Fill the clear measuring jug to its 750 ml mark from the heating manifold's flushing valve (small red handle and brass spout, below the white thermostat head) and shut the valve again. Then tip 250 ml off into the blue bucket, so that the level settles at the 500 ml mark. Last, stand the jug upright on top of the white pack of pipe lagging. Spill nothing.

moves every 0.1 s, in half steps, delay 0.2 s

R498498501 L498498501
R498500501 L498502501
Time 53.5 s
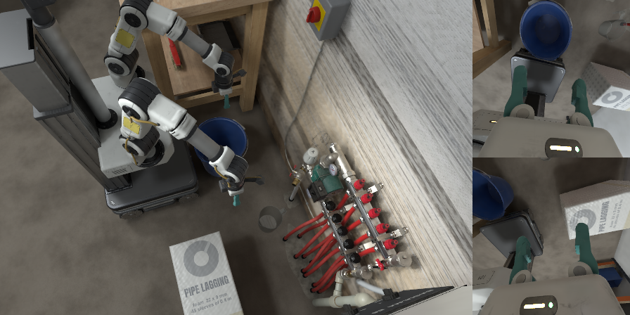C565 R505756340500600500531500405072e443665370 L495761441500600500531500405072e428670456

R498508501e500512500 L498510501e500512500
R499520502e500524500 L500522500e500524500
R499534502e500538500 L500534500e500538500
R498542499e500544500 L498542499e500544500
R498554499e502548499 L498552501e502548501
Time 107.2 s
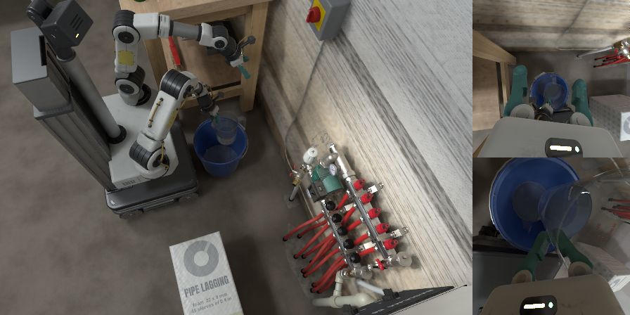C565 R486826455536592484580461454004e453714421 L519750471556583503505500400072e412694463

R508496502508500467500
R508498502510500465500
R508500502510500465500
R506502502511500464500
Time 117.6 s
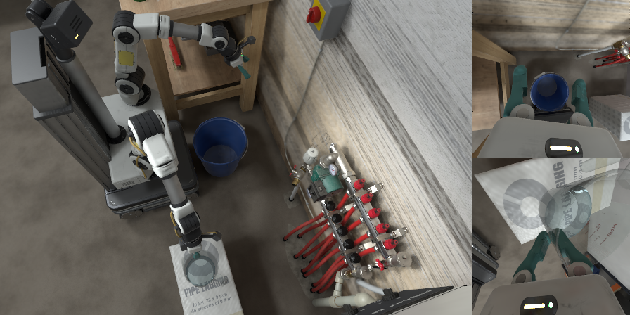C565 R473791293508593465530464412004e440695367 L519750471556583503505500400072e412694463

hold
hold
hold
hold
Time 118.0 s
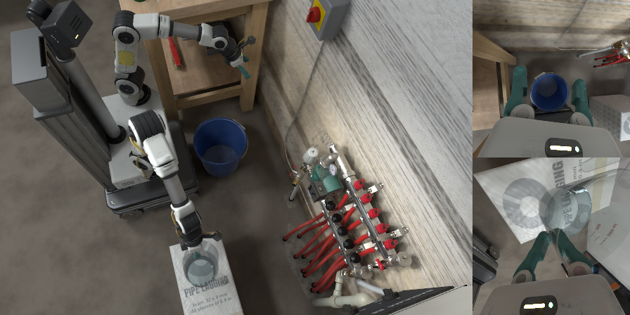C565 R473791293507593464531464412004e441695367 L519750471556583503505500400072e412694463

hold
R498494501
R498494501498500501500
hold
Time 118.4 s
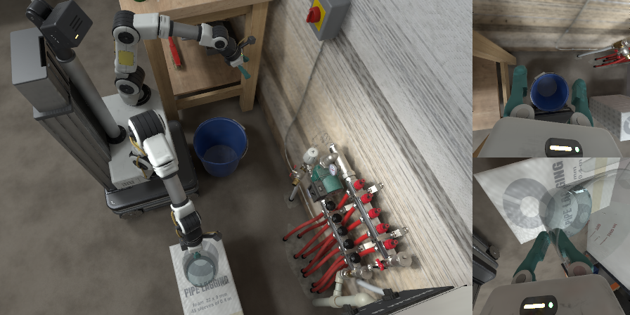C565 R473791293507593464531464412004e441695367 L519750471556583503505500400072e412694463

hold
hold
R496504499497500497500
R495516496497500495500
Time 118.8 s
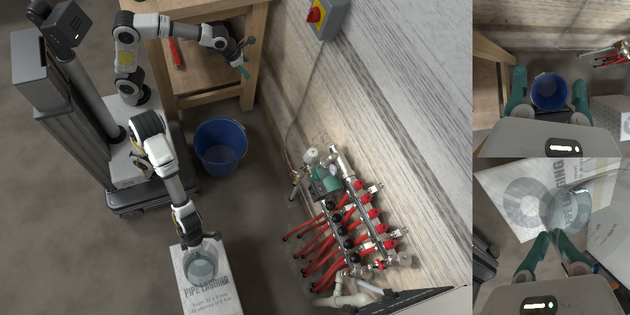C565 R473791293506593464531464412004e441695367 L519750471556583503505500400072e412694463

R493530496498500493500
R491536495500500494500
R493536496500500494500
R493534496
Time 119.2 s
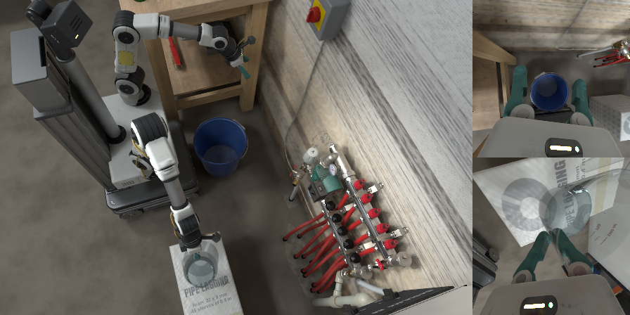C565 R472797292510593465530464412004e443696364 L519750471556583503505500400072e412694463

R494526498
R496522501
R499516502
R499518502
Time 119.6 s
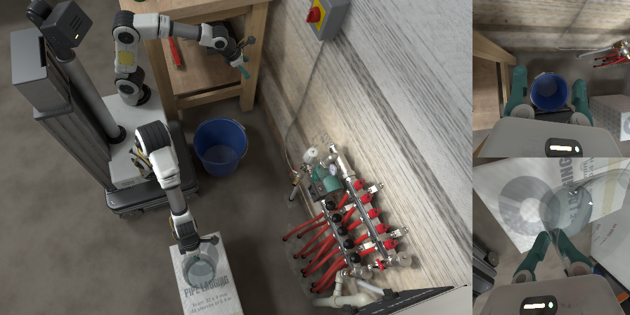C565 R472804292512593465529463412004e446698360 L519749471556583503505500400072e412694463

R499514502
hold
hold
hold
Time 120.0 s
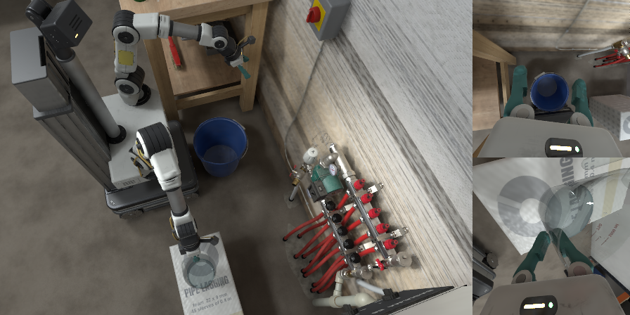C565 R471806292512593465529463412005e447699358 L519750471556583503505500400072e412694463

hold
R498504499502500501540
R500502500501500498540
R500502500500500500540
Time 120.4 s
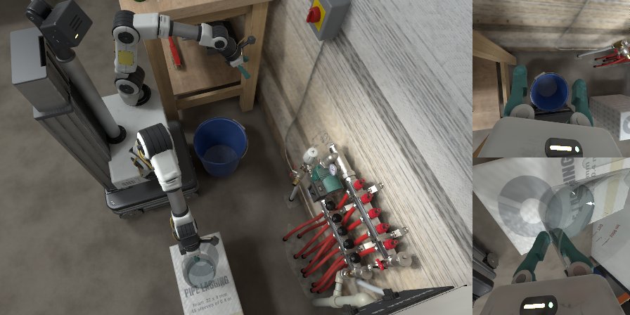C565 R472806292511593466529464411005e447699358 L519749471556583503505500400072e412694463

R500498500498500499540
R498496499498500499528
R498496501
R498490501
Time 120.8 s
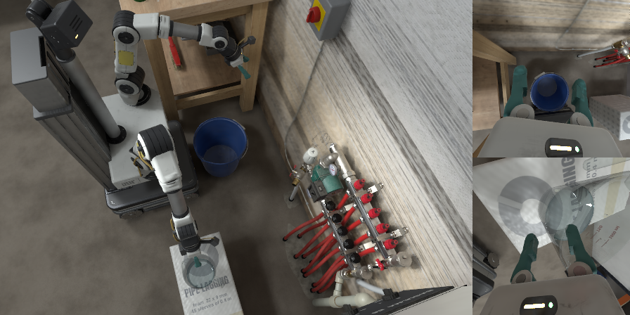C565 R472807292512593466529464411048e447699358 L519750471556583503505500400072e412694463

R499478502
R499456502
R499432502
R493414510
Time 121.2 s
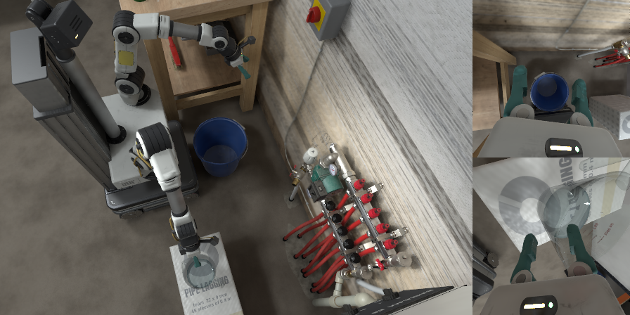C565 R472803292512593466529464412048e445698360 L519749470556583503506500400072e412694463

R483410528
R474416545
R467424555
R468438553
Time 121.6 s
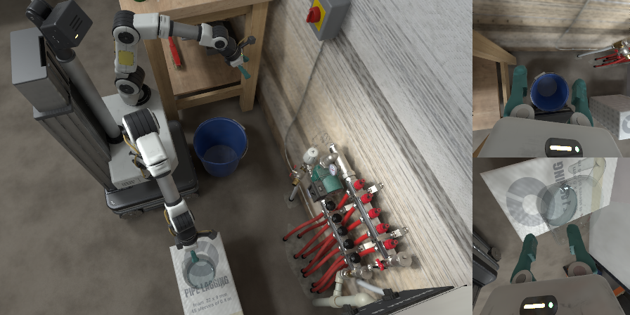C565 R469787296512593465529463412048e431693370 L519750471556583503506500400072e412694463

R475454541
R486474525
R495488511
hold
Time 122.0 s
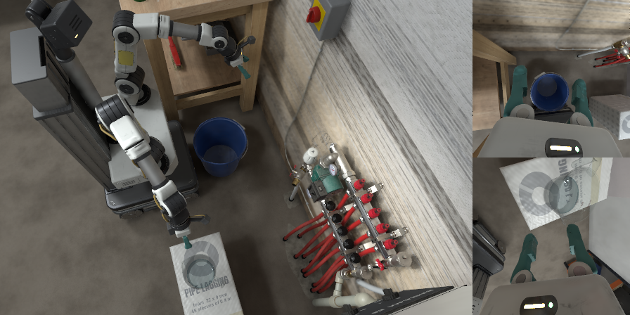C565 R464777304512593465529463412048e416693378 L519749471556583503506500400072e412694463

hold
hold
R502506494500498500500
R507516483500496500500
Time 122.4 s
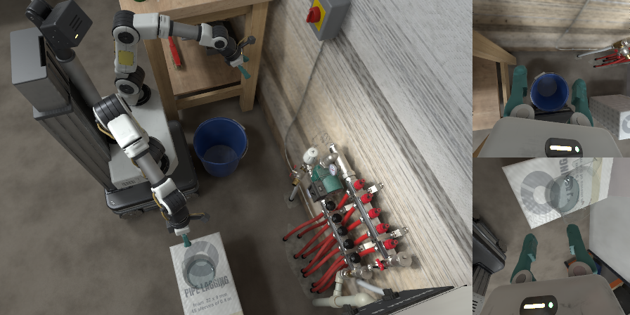C565 R464777305512593465529464412048e415693378 L519749471556583503505500400072e412694463

R515532465502490501500
R520544452502486501500
R523556444500486500500
R520562447498488499500
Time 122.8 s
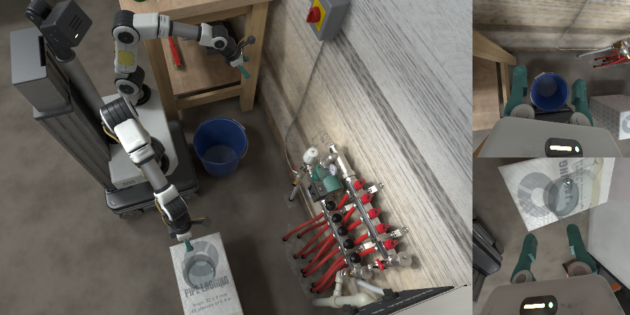C565 R467783299513594468534465413048e425693373 L519749471556583503505500400072e412694463

R511566464498492499500
R505566483
R502558494
R498548499
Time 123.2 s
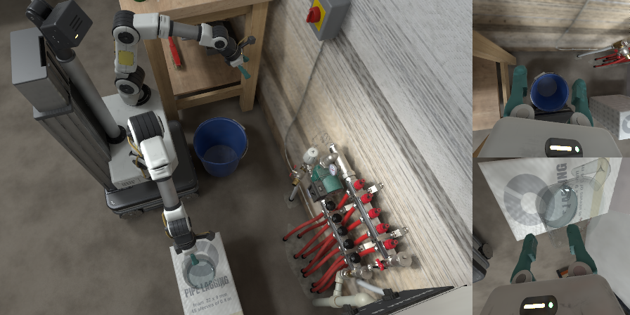C565 R470796291515594468540465415048e442696364 L519749471556583503505500400072e412694463

R498538501
R499528502
R499516502
hold
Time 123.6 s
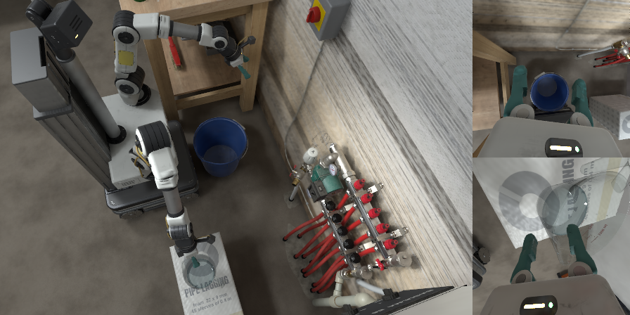C565 R470804291515594468540465415048e446699359 L519749471556583503505500400072e412694463

hold
R499496502500498500460
R499498502500498500460
R499498502500500500460
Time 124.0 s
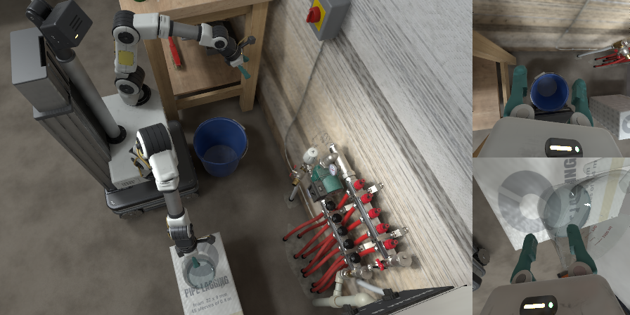C565 R470805291515594468540465415048e446699359 L519749471556583503505500400072e412694463

hold
hold
R498498499500500500460
hold
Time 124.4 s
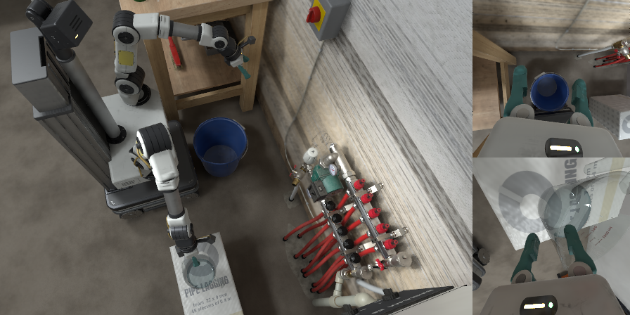C565 R470805291515594468540465415016e446699359 L519749471556583503505500400072e412694463

R498498501
hold
hold
hold
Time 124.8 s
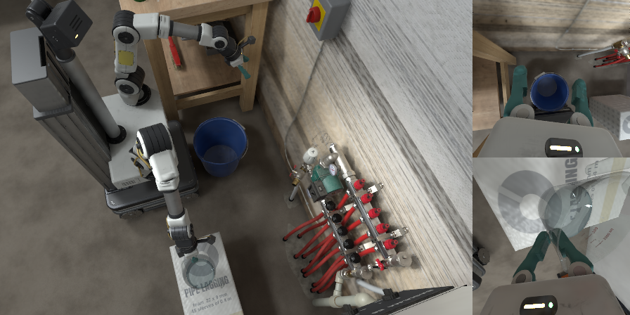C565 R470805291515594468540465415004e447699359 L519749471556583503505500400072e412694463

hold
Re498496493 L499494502e501494498
R499500502e500490487 L499486502e501486498
Re503486482 L498478501e500478500
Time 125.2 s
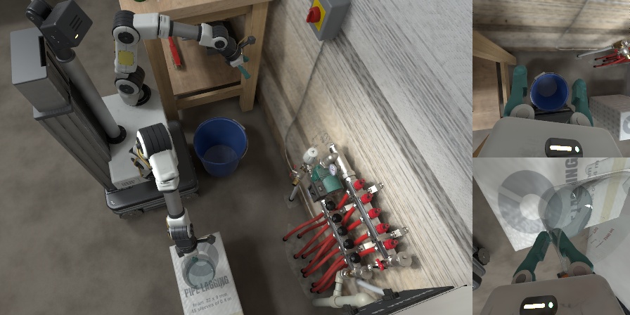C565 R470805291515594468540465415004e446699358 L519749471556583503505500400072e412694463

Re506484481 L498474501e500474500
R498498499e505480476 L498468499e500468500
R498498499e505478470 L500462500e500464500
Re503474468 L499458502e500458500
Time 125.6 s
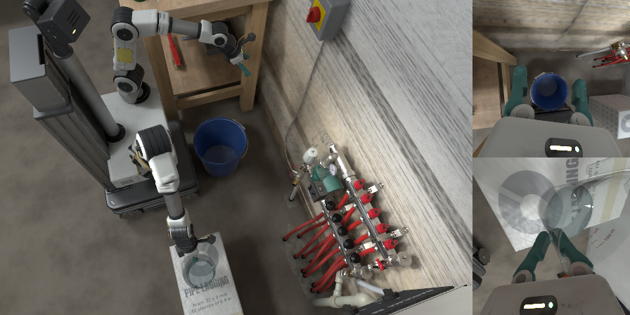C565 R470805291515594469540465415004e447696354 L519744471556583503505500400072e412689463

Re501474463 L499456502e500456500
Re497474462 L498454499e500454500
Re493476458 L498452499e500454500
Re492476458 L498452501e500454500
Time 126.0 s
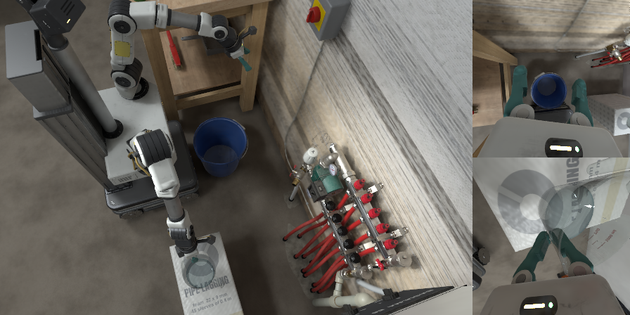C565 R470806291515594469540465415004e448691347 L519736471556583503506500400072e412680463

Re490478457 L499454502e500454500
Re489480459 L499456502e500454500
Re490482464 L498460501e500458500
Re492486471 L498464501e500464500
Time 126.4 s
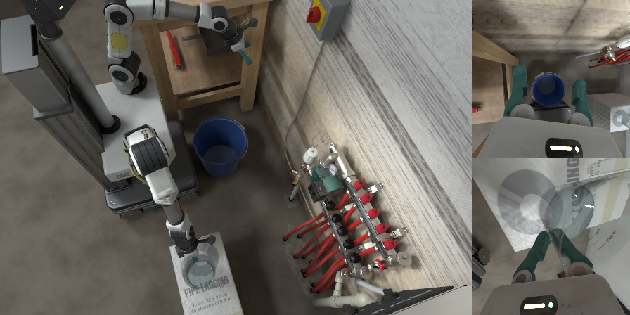C565 R470806291515594468540465415004e447687339 L519727471556583503505500400072e412671463

Re492488477 L498468501e500470500
R499492502e494490484 L499474502e500476500
Re495492488 L499480502e500482500
L499488502e500490500
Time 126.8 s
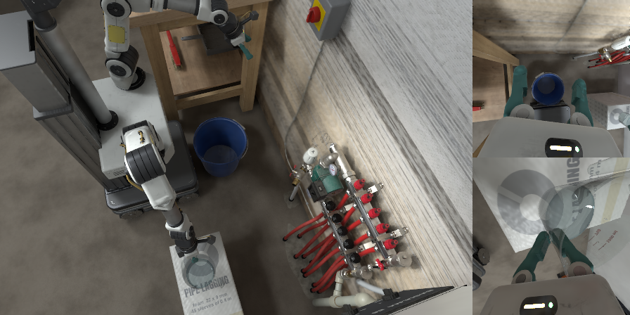C565 R470806291515594468540465415004e445685334 L519721471556583503505500400072e412665463

hold
R498494499 L498498501
hold
hold
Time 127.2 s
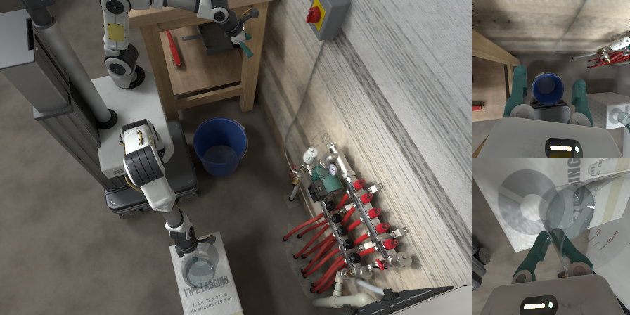C565 R470806291515594469540465415004e445684333 L519720471556583503505500400072e412664463

hold
R505494506498498499500
R511494512498494499500
R526494526498488499500
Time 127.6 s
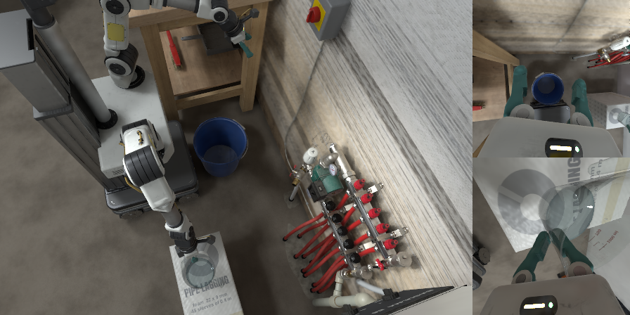C565 R470806291515594469540465415004e445684333 L519720471556583503505500400072e412664463

R537494538498482499500
R551494553498476499500
R563494562499470498500
R571494577499464498500
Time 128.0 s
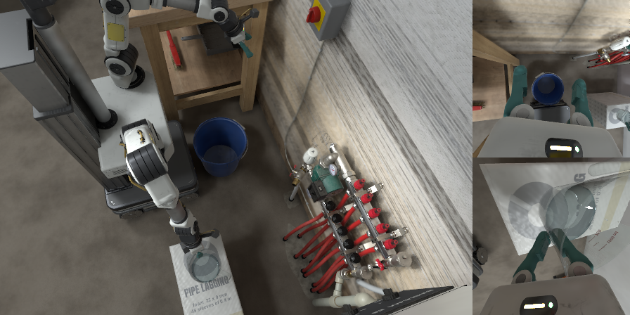C565 R477806298518594470549465420004e448684335 L519720471556583503506500400072e412664463

R573494584498460499500
R570496589498458499500
R568498595499458498500
R559500599501458498500e524502518
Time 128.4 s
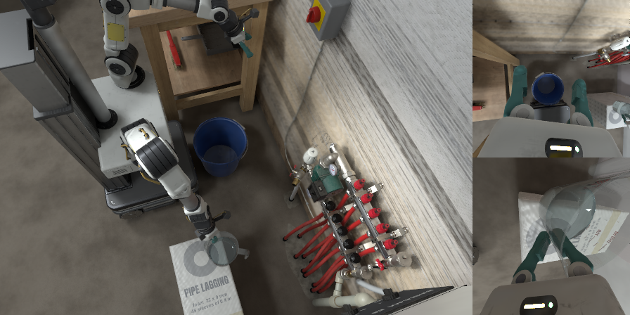C565 R491806314525594475568465436004e455683340 L519720471556583503506500400072e412664463

R555502604501456498500e526504518
R548506606501454498500e528508517
R544504607499454498500e529508521
R534504610499454498500
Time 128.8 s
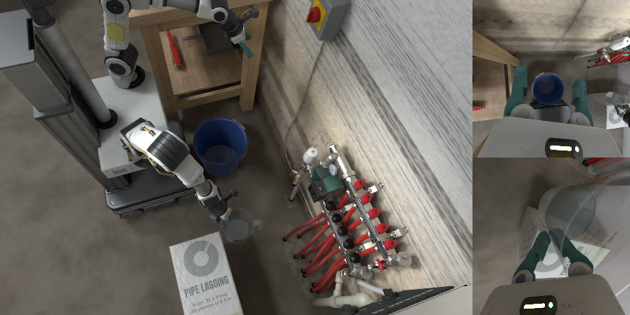C565 R502807333531594485584466459004e461684344 L519720471556583503506500400072e412664463

R525506612499454498500
R517506613499454498500
R510508614499454498500
R502510615501456498500e531516524
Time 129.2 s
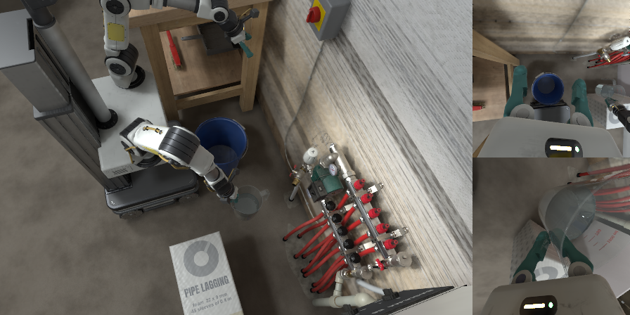C565 R508810355534594494593466487004e468686350 L519720471556583503506500400072e412664463

R495512615501456496500
R487514615501456496500
R482512611501458498500
R475514614501458498500
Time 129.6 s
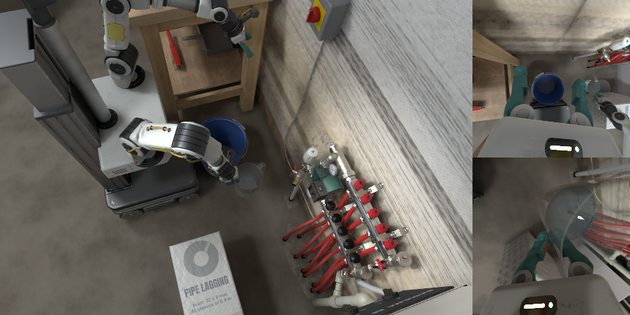C565 R508813377534594505592465515004e475690356 L519720471556583503506500400072e412664463

R470514610501460498500e531524544
R466514609501460496500
R460514607502462499500
R457516604502464499500
